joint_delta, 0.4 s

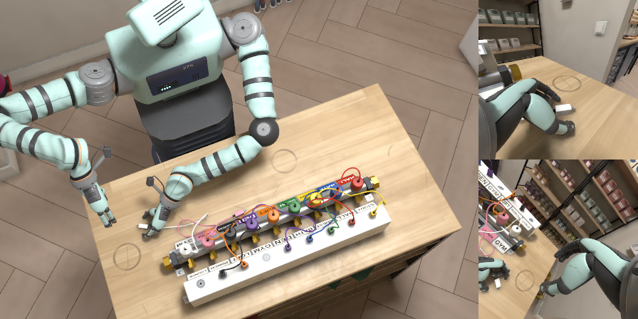R joints 105 101 -73 123 -115 87 -156, 442 -311 275, 0 0 -100, 100 0 0, 53, tips 13 6 104, 20 72 105, 6 72 105. L joints 81 8 -82 80 43 -41 121, 428 -262 13, -23 -66 -71, -95 32 0, 29, tips 12 -10 104, 13 -68 105, 6 -36 62. Torso joints 256. Base. Camera 974 -88 1572, -38 11 -92, 37 93 -4

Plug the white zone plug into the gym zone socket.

R503501502499501504498501t500500500i500500500 L520520494525511496515499t500500500i499499499m500500500 T498 B500500500
